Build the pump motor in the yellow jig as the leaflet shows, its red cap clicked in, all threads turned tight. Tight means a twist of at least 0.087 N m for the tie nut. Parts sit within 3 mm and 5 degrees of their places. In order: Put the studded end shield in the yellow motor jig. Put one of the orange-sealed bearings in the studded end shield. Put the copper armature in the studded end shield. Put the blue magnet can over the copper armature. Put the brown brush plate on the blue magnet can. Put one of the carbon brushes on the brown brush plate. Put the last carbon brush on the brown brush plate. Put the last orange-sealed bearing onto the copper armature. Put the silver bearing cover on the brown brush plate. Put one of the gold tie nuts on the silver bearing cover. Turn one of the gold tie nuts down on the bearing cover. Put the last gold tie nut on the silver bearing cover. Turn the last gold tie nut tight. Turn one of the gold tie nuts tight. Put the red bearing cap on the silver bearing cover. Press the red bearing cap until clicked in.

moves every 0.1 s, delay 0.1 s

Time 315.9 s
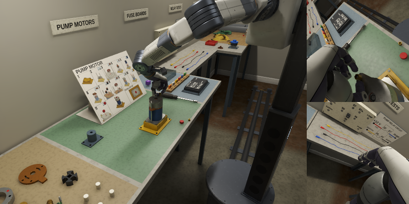C529 R677530642500600500428500569096t515488623i521606624m504606625r487607622l472604602e748538599 L506618478500600499442500418011t518471606i518435608m506456574r490460566l479461559e537521418

L500500498501444500500
L500500499500444501500
L501500498500447501500
L501500499500453501500
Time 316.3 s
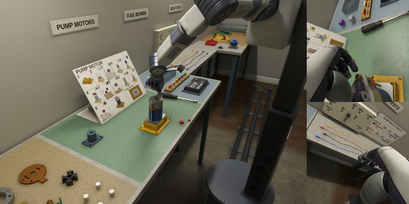C529 R677530642500600500428500569096t515488623i521606624m504606625r487607622l472604602e748538599 L506618478501600500511500401011t518471606i518435608m506456574r490460566l479461559e543510413

L500499499500457500500
L499500501500455500500e491487510
L499500500500449501500
L501501498500445501500
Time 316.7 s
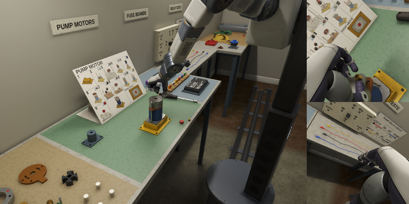C529 R677530642500600500428500569096t515488623i521606624m504606625r487607622l472604602e748538599 L506617477501600500566500425011t518471606i518435608m506456574r490460566l479461559e541502416

L502501497499445500500
L502500498499445500500
L502500499499446500500
L501501500499455500500
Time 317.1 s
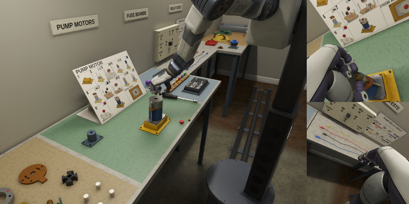C529 R678530642500600500428500569096t515488623i521606624m504606625r487607622l472604602e748538599 L506618477500600501599500487011t518471606i518435608m506456574r490460566l479461559e539510416

L500501501499469500500
L500501501500484500500
L500500500500493501500
hold
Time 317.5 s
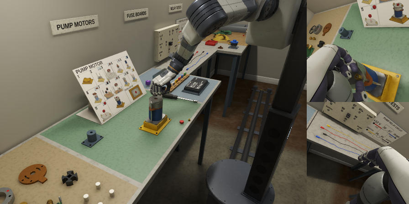C529 R677530642500600500428500569096t515488623i521606624m504606625r487607622l472604602e748538599 L507618477501600500595499532011t518471606i518435608m506456574r490460566l479461559e538521417

hold
hold
hold
Lt500497500i500504500
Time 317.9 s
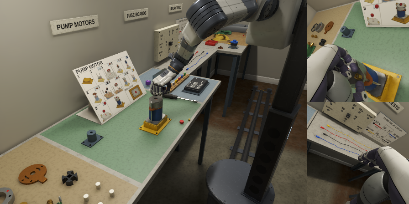C529 R677530642500600500428500569096t515488623i521606624m504606625r487607622l472604602e748538599 L507618476500600500594500534011t518471606i518435608m506456574r490460566l479461559e538521418

Lt500495500i500505500
hold
Li501505500
Li501505500
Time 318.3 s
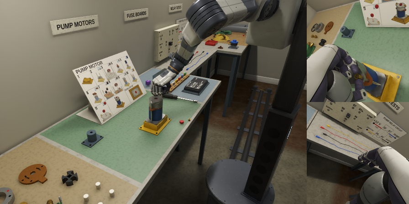C529 R677530642500600500428500569096t515488623i521606624m504606625r487607622l472604602e748538599 L507618476500600500594500534004t518467606i518439608m506456574r490460566l479461559e538521418

Lt500499500i501505500
Lt500498500i501505500
Lt500501500i500502499
Lt501494497i501507496m500500499r500500499l500500499
Lt501488493i502511492m500500497r500500497l500500497
L500500501500501499500t502485492i503514491
L500500501500507500500i503513491m500500497r500500497
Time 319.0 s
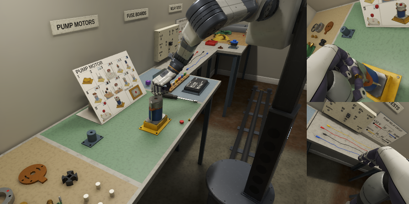C529 R677530642500600500428500569096t515488623i521606624m504606625r487607622l472604602e748538599 L507618476500600500594500534000t518465606i519444608m507456573r491460565l479461558e538521418

L499500501500515500500t501485492i503515491m500500497r500500497l501500498
L499500501500526500500m500500497l501499498
L498500501500536500500m500500497r500500497l500499498
L498500501500543500500i503515490m500500497r499500497l500500498
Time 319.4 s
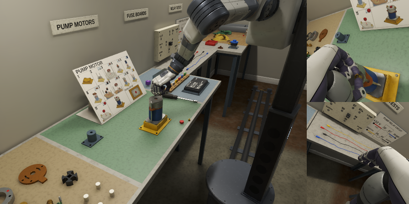C529 R677530642500600500428500569096t515488623i521606624m504606625r487607622l472604602e748538599 L507618476500600500599500517000t518465606i519444608m507456569r491460561l479460555e538517417

L498500502500545500500
L499500502500545499500m500500497r500499498l500500498
L499500502500545499500
L499500502500545500500
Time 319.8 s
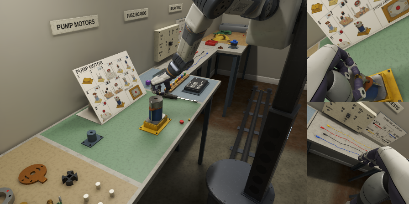C529 R678530642500600500428500569096t515488623i521606624m504606625r487607622l472604602e748538599 L506618477500600500592500461000t517465606i519445608m507456566r490460558l479460553e540506416

L499500503501545500500t502485491m500499498r499499499l500499499
L500501502500545499500
L500501502500544499500
L500501502500543499500r500499499l500499499
